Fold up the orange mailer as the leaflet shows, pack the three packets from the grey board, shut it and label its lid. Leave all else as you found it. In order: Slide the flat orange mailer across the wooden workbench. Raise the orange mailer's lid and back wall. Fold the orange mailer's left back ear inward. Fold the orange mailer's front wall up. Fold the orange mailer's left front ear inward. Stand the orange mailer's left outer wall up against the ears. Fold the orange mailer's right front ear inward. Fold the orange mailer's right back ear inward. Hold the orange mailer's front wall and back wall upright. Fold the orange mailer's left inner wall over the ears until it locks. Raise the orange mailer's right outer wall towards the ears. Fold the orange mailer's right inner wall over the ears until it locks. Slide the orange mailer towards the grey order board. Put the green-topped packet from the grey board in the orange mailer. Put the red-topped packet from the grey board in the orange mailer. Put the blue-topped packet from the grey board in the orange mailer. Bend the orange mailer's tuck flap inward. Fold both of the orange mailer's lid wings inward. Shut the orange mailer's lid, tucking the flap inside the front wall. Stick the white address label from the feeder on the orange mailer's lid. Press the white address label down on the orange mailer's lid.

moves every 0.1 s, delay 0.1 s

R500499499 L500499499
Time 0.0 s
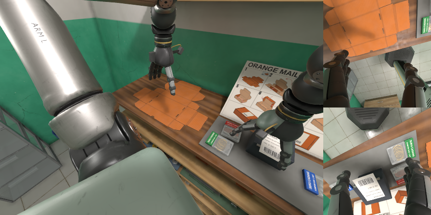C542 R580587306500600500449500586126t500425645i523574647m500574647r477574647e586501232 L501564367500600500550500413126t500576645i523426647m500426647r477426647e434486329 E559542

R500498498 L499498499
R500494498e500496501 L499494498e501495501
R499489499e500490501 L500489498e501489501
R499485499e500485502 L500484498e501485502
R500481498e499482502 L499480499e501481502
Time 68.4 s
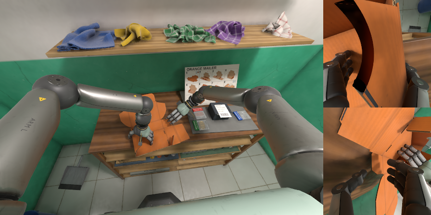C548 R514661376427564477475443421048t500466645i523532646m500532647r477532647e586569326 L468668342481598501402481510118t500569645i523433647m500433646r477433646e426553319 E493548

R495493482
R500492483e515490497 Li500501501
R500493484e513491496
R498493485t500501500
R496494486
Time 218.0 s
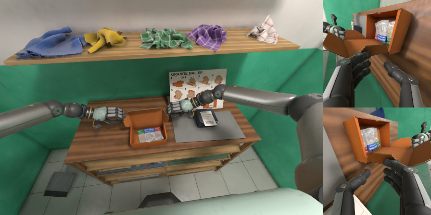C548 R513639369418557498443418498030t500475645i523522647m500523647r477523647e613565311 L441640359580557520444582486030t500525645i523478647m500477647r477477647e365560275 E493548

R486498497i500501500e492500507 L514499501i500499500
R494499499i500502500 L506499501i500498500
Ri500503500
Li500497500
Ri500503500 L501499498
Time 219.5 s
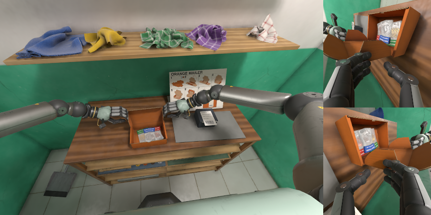C548 R509639369418557497443418498030t500475645i523522646m500523647r477523647e611565313 L445640360580557519444582487030t500525645i523478646m500477647r477477647e367560278 E493548

Ri500505502 Li500496501
hold
hold
hold
hold
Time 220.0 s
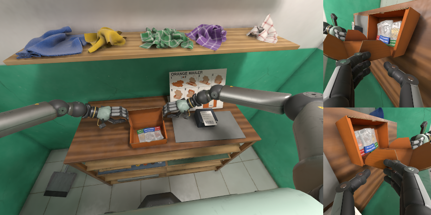C548 R509639369418557497443418498030t500475645i523524647m500523647r477523647e611565313 L445640360580557520444582487030t500525645i523477647m500477647r477477647e367560278 E493548

R499499498i500503500 L503499498i500497500
R498499497 L506499495
R498500496 L507499495500499500500
R498499497 L505499497
R498499498m500502500
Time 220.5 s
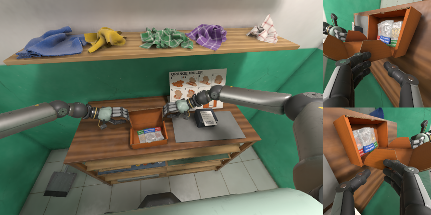C548 R508639368418557498443418498028t500475645i523523647m500521646r477523647e611565312 L447640359579557520444582486028t500525645i523478646m500479646r477477647e366560277 E493548

L503499499
Rm500504501 Lm500497501
R497500498 Li500495501
Rm500505501 L503499500m500496501
Lm500495501
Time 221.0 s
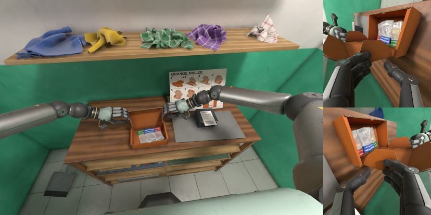C548 R508639368418557498443418498028t500475645i523523646m500520646r477523647e611565312 L447640359580557520445582486028t500525645i523478646m500479646r477477647e366560277 E493548

R497500497501499500500m500506502 L503500498501500500500
R498500495502499500500 L504500496502500501500m500494502
R498500491503500500500i500503501m500507502 L504500493504500501500i500495502m500494502
R498501488505500500500m500507502 L505501489505500501500m500494502
R499503485507500501500m500508502 L506502486507500501500m500493502
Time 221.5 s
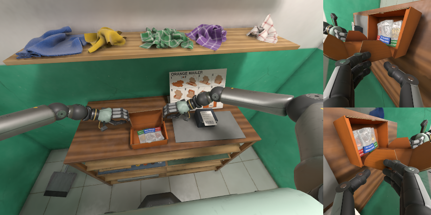C548 R508639366418557500443418495028t500475645i523523646m500521646r477523647e612565311 L447640357579557523444582489028t500525645i523477647m500479646r477477647e365560275 E493548

R500504483508499501500m500508503 L506504484508501501500
R499506482509499501500m500508503 L506506484509501502500
R499508482509500501500m500508503 L506508484509500502500m500493502
R500510482509500501500m500509503 L506510483509500501500i500498500
R500511484510500501500i500499500m500508502 L506511484510500501500m500494502
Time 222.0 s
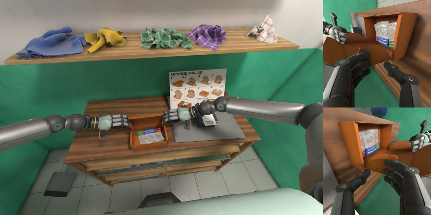C548 R509642359416554509445418482030t500475645i523525647m500523647r477524647e619568305 L449643350578554531442582502030t500525645i523474648m500477646r477477647e361562268 E493548

R500514484510499501500i500498499r500499499 L505513486510500502500i500502499
R499516484509499501500 L504515487509500502500i500503499m500494502
R499516486508499501500m500505501r500496499 L504515490508500502500i500503499
R499517488508500500500i500499500m500504501 L504515492508500502500r500501499
R499516491507500500500r500494499 L504514493508500502500r500502499
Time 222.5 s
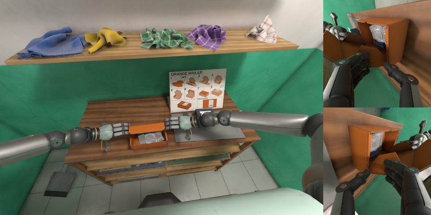C548 R510648353415549518448421467032t500475645i523524646m500525647r477527647e623572300 L449650344577550540440579517030t500525645i523476647m500477647r477475647e360566263 E493548

R499514492506500500500m500504501r500493499 L504512494506500502500i500501500m500494502r500503499
R498512494505500499500r500492499 L503510496505500501500
R498510496504500499500r500491498 L503508497504500501500r500504499
R498507498m500505501r500490498 L504505499m500491502r500505499
R498504498501500499500r500489498
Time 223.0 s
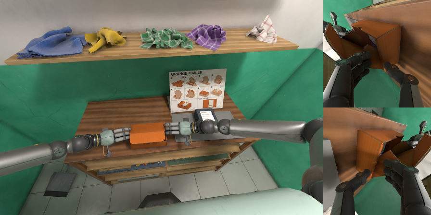C548 R510653351414546523449424459030t500475645i523523647m500523647r477527647e623576297 L450655341576546545439575525027t500525645i523477647m500480646r477474647e360570261 E493548

Rr500488498 Lm500489502r500506499
hold
Rr500488497 Lm500488502r500507499
Rm500508502r500488497 Lr500508499
Rr500487497 L503500500t500501500i500499500m500486502r500507499
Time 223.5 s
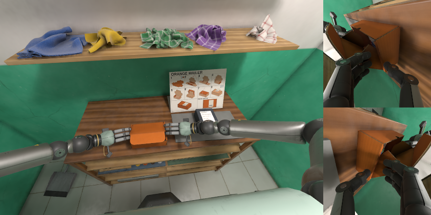C548 R510653351414546523449425459028t500475645i523523647m500521646r477526647e623576297 L450655341576546545439575525027t500525645i523477647m500480646r477474647e360570261 E493548

R507500500499500499500m500509502 L496496498500500501500t500504500i500494500m500482501r500504498
R517496503498500499500r500486497 L485491497500501501500t500508500i500489500m500476501r500500499
R518498514493500497500m500508501r500489497 L485484495502505505500t500510500i500488500m500476499r500491500
R510502527487501495500m500500499r500504501 L493478492504510510500t500512500i500489500m500479498r500485501
R504507541481502494500m500495499r500508502 L501471491507516515500t500510500i500492500m500491499r500486501
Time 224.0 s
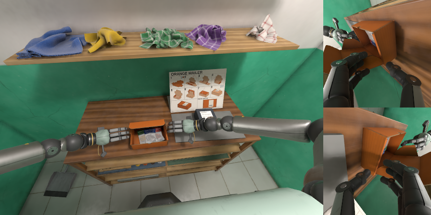C548 R516653355415550520447423465036t500475645i523523647m500529648r477513644e624574296 L445650340576549542437571530057t500532645i523468647m500457647r477473646e358567258 E493548

R502512549476503492500m500494499r500509502 L504466490508521519500m500497499
R499512547477502492500 L505463488508522522500m500508500r500495500
R495510539481502493500e451497540 L507461487509523522500m500510500
R485509521488500495500 L510464489509523521500e505474519
R471507507495497498500 L515466493509524522500
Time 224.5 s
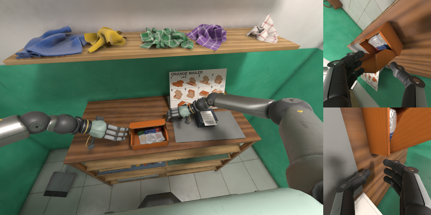C548 R515659377423563500437423497031t500475645i523523647m500524647r477522646e605573315 L447632334567570524435540565065t500540645i523462647m500457646r477461647e357554256 E493548

R461509497498494499500 L525473501509523522500m500503500
R457509494500492500500 L536480511508522521500
R457508494501491500500 L542485517508522521500
R460506494501490500500 L546486520508522521500e555465568
R473502492500491500500 L546488519508520519500e562467559
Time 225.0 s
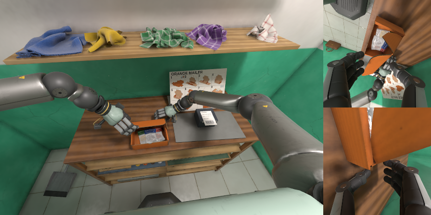C548 R493664376424564487437423490031t500475645i523523647m500523647r477523646e584576324 L464620338542590513462505592061t500540645i523461647m500461646r477461647e370538283 E493548

R486499488500491500500 L546489517508519518500e566470550
R497499490 L540496512505513512500e557482536
R499498495501498500500 L534502507503506506500
L521505503
L507502500
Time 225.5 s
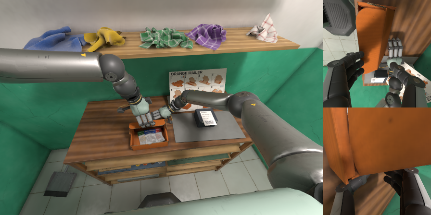C548 R486665372426564480438423483031t500475645i523523647m500523647r477523646e574576327 L484618346524596514486489598061t500540645i523461647m500461646r477461647e399526306 E493548

hold
hold
L500499498500501500500
R501499498
hold
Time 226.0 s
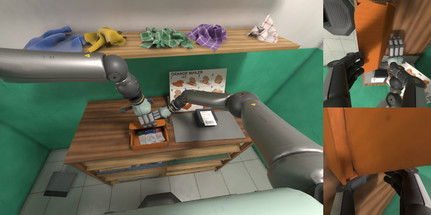C548 R487665372426564480438423483031t500475645i523523647m500523647r477523646e574576327 L485618346524596514487489599061t500540645i523461647m500461646r477461647e402526307 E493548

hold
L500501499
L501510500498499500500
L503520500495499499500
L503524497495500499500
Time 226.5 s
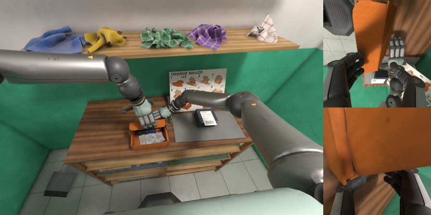C548 R487665372426564480438423484031t500475645i523523647m500523647r477523646e574576327 L486621346524596511486492599061t500540645i523461647m500461646r477461647e403528308 E493548

L502524494496501500500
L501522493496501500500
L501521492495502499500
R500499499 L501517495495502499500i500499500
L501512498495501499500
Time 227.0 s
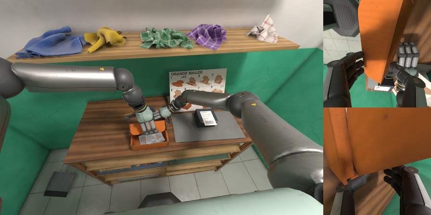C548 R487665372426564480438423484031t500475645i523523647m500523647r477523646e574576327 L487634343525597501488502599061t500540645i523461646m500461646r477461647e405536311 E493548

L500510500494501499500
L500511499493502499500
L500511500494502499500i500504501
L500512500494502499500t500497500i500503500r500502500
L500514500498501499500t500493500i500507500m500504500r500503500
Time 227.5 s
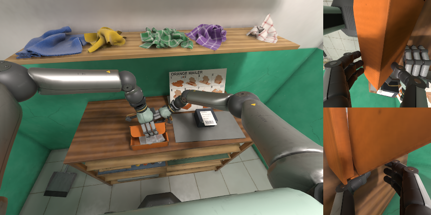C548 R487665372426564480438423483031t500475645i523523647m500523647r477523646e574576327 L487639343527596489491513599065t500542645i523454647m500460646r477461647e408540313 E493548

L500514500502500500500e504505502
L499513499504499501500t500495500
L499512498506498501500t500498500i500505500
L498511497507497501500
L498508497506498501500
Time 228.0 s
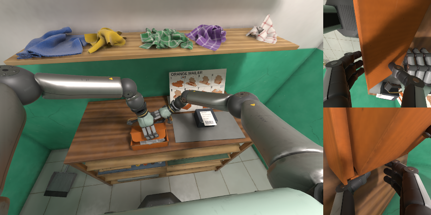C548 R487665373426564480438423483031t500475645i523523647m500523647r477523646e574577327 L487646343527596496490507599059t500536644i523456647m500459646r477462647e408543313 E493548

L498508497506498501500m500504500
L498508496506498501500t500502501i500503500m500503500r500502500
L498507495504498501500t500503501i500502500
L499507495r500501500
L499506494497499500500i500501500m500502500
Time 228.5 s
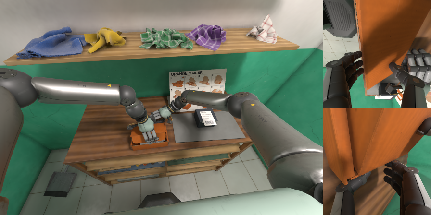C548 R487665373426564480438423484031t500475645i523523647m500523647r477523646e574577327 L487649341526596507488496599061t500538645i523457647m500459647r477461647e405545312 E493548

L499505495495500500500t500502500
L499504495494501499500t500499500m500503500
L500503495493501499500t500496500i500504500m500505500r500503500
L500502497493501499500t500494500
L500501498493502499500r500503499
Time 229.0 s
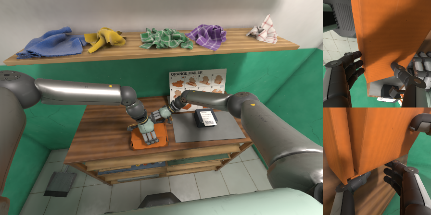C548 R487665372426564480438423484031t500475645i523523647m500523647r477523646e574577327 L488650338527596498489505599065t500542645i523456647m500460647r477462647e406546312 E493548

L500501498493502499500
L501501497493502500500
L501501497493502500500t500493500i500504500m500503500r500501500
L501500498493502499500t500494499i500504499m500503499r500501500
L501501498493502499500t500494499i500505499m500503499r500502500
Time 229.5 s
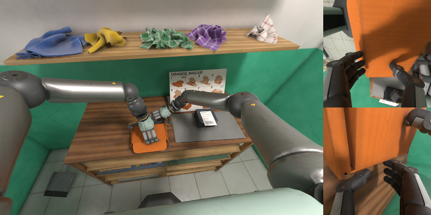C548 R487665372426564480438423484031t500475645i523523647m500523647r477523646e574576327 L488650338527595486492517598057t500538645i523459647m500464647r477465646e409547314 E493548

L500501497494502499500t500496500r500502500
L500501497494502499500m500502500
L500501497493501499500t500503500m500497500r500497500
L501500498493501499500t500503501m500498501r500498501
L501500499494502499500t500507500i500498500m500495500r500495500
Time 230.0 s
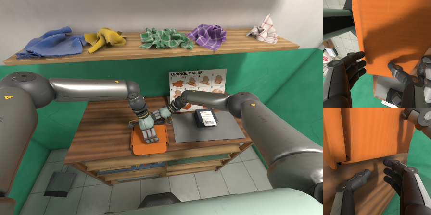C548 R487665372426564480438423483031t500475645i523523647m500523647r477523646e574576327 L488651337528592474495528596052t500535644i523463646m500465646r477465646e412549315 E493548

Lt500507500
Lt500508501m500497500
Lt500508501
Lt500508501
L499500499499500500500
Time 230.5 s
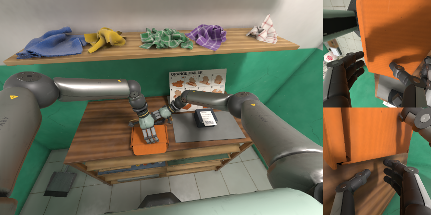C548 R487665372426564480438423483031t500475645i523523647m500523647r477523646e574576327 L488651337528591470497532595060t500539645i523461646m500461646r477461646e414549316 E493548

L499500500498500500500
L500500500496501500500t500506500
L500501500494501500500
L500501501493501499500
L500500501494502499500
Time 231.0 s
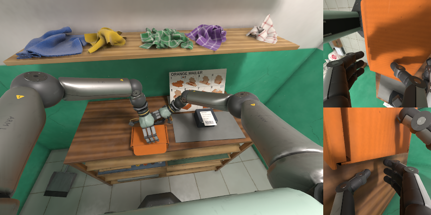C548 R487665372426564480438423483031t500475645i523523647m500523647r477523646e574577327 L489651337528589464498538592063t500542645i523461646m500461646r477461646e417550316 E493548

L501501500494502499500
L501501499494502499500t500505501
L501502499493502499500
L501502498493502499500
L502503498493502499500t500505501
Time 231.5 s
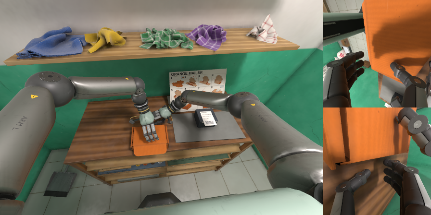C548 R487665372426564480438423483031t500475645i523523647m500523647r477523646e574577327 L489650338529584454502548588062t500541645i523461646m500461646r477461646e424550318 E493548

L501503499493502499500
L501503500494502499500t500505501
L501503504
L500503510t500507501
L499503510501500500500t500509501
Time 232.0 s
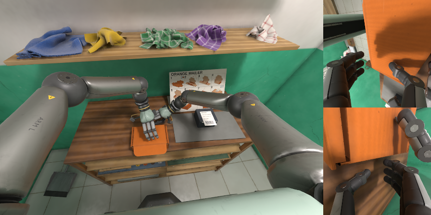C548 R487665372426564480438423483031t500475645i523523647m500523647r477523646e574577327 L489650341528580447504554584058t500537645i523461646m500461646r477461646e432551319 E493548

L498503505505499501500t500510501
L497503502507498501500t500512501
L497503501508498501500
L497503501508497501500t500513500
L497503501508497502500t500514500
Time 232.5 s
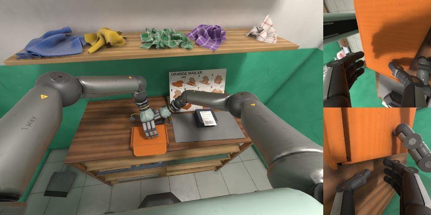C548 R487665372426564480438423483031t500475645i523523647m500523647r477523646e574577327 L488651344529586457502545589058t500537645i523461646m500461646r477461646e429551319 E493548

L498503501508497502500t500514500
L498503502508497501500
L498504501507498501500t500512500
L498503501507498501500
L498503500506498501500
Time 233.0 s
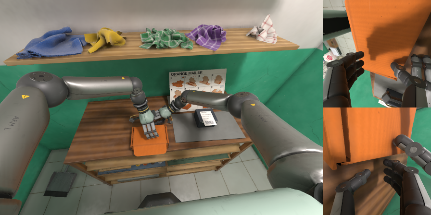C548 R487665372426564480438423483031t500475645i523523647m500523647r477523646e574577327 L488652345528592471497531595064t500542645i523461646m500461646r477461646e420550317 E493548

L498503499505498501500t500508500
L498502499505498501500t500506500
L498502499505498501500
L499502499505498501500t500503500
L498502499505498501500t500502500
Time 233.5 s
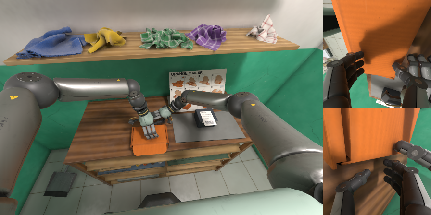C548 R487665372426564480438423484031t500475645i523523647m500523647r477523646e574577327 L487653345528594482494520598068t500547645i523461646m500461646r477461646e414549316 E493548

L499501498504498500500t500499501
L499501498505498500500t500498501i500501501
L499500498505499501500t500494500
L499500498505499501500t500494500
L500501499506499501500
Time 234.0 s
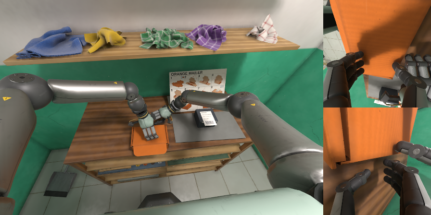C548 R487665372426564480438423483031t500475645i523523647m500523647r477523646e574576327 L487653345527596491491511599066t500545645i523460647m500461646r477461646e411549314 E493548

L500501498506498500500
Li500502500
hold
L500501499501500500500
Li500502500
hold
L500493499502500500500
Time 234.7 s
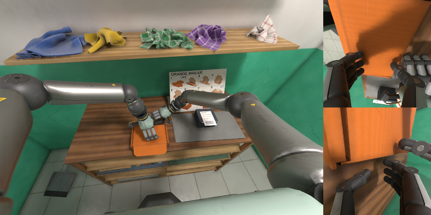C548 R487665372426564480438423484031t500475645i523523647m500523647r477523646e574576327 L487653345526596498489505599063t500542645i523460646m500461646r477461646e408549314 E493548

L500480497503501500500i500503500
L500471495504501500500
L501468493504500501500
R502499494 L501469489504500501500i500499500e496479496
R504499490500502500500 L502471484504500500500
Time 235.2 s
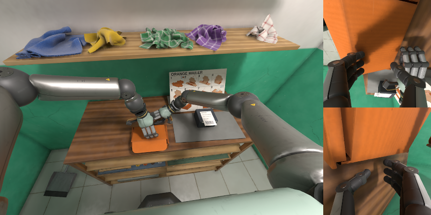C548 R487665372426564480438423484031t500475645i523523647m500523647r477523646e574576327 L487643343526597503489500599063t500541645i523463646m500461646r477461646e405543312 E493548

R504499491 L502473481504500500500i500498500
R501498495 L502476480503501501500
L501484486502501501500
hold
hold
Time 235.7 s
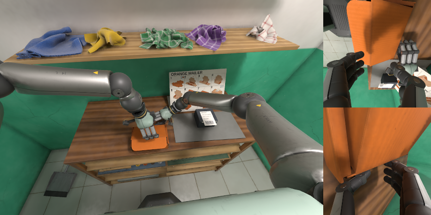C548 R488665370426564481438423485031t500475645i523523647m500523647r477523646e578577326 L488629336525596509490493599063t500541645i523461646m500461646r477461646e402534309 E493548

L500500499
hold
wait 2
L500499498
hold
hold
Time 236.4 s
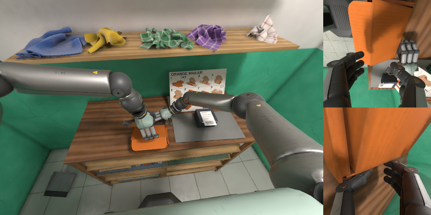C548 R488665370426564481438423485031t500475645i523523647m500523647r477523646e578577326 L488629335525596509490493599063t500541645i523461646m500461646r477461646e402534309 E493548

L499505488505498499500i500499500m500499500r500499500
L499510477511496497500t500504499i500495500m500496500r500495500
L499512472514496497500t500505499i500494500m500494500r500494500
L499512472514496497500t500505500e495511499
L500516477513495497500e502514503
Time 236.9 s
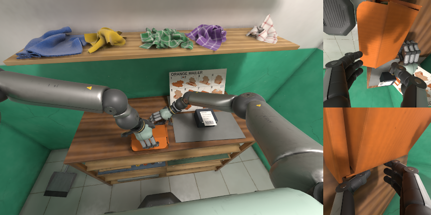C548 R488665370426564481438423485031t500475645i523523647m500523647r477523646e579576326 L488633327527593526485478596070t500544645i523457646m500457646r477457646e399537308 E493548

L500520483513495498500
R500499499 L499524491512496500500
L499524499510497500500
L499517507506498500500
L498507511
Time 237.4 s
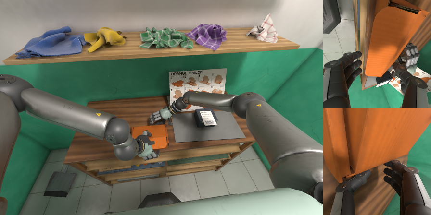C548 R488664370426564481438423485031t500475645i523523647m500523647r477523646e578576326 L487644322527584546477459588074t500547645i523455646m500455646r477455646e402548311 E493548

L498501512502499500500
L499499510502499500500
L499499510502500501500
L499498509502500500500
L500498505
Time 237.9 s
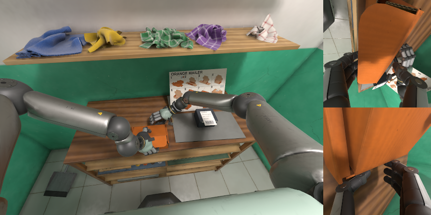C548 R488664370426564481438423485031t500475645i523523647m500523647r477523646e579576326 L486646329526583549477456587074t500547645i523455646m500455646r477455646e401550310 E493548

hold
hold
hold
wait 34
L501499488499500499500t500499500i500502500m500502500r500502500e501498500
L502497477497500498500t500495500i500505500m500505500r500505500
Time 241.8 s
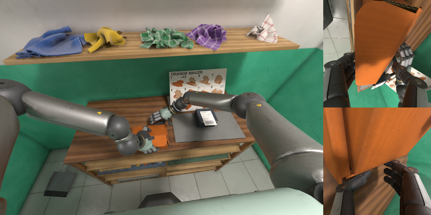C548 R488664369426564481438423485031t500475645i523523647m500523647r477523646e579576326 L486645329526583550476456586074t500547645i523455646m500455646r477455646e400551310 E493548

L502492478495500497500r500505500
L501489485495499496500t500500499i500501500m500501500r500501500
L500492492497499497500t500493499i500504500m500503500r500504500
Lt500493499i500504500m500504500r500504500
Lt500497500i500502500m500502500r500502500
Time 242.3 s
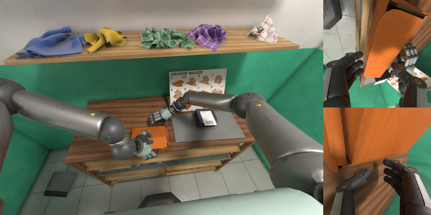C548 R488664370426564481438423485031t500475645i523523647m500523647r477523646e579576326 L487642321530584544473463589065t500542645i523460646m500459646r477460646e398548309 E493548

hold
L500498498
L501493498499501500500t500501501
L501489500
L500493504500501501500
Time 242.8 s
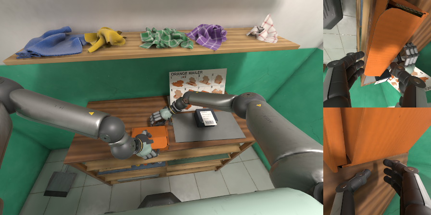C548 R488664369426564481438423485031t500475645i523523647m500523647r477523646e579576326 L487640321531585543474464590062t500541645i523462646m500461646r477461646e398547309 E493548

L499499507502501502500
L499502507503499502500
L500503504504498502500
L500504503505498503500
L500504505505498503500
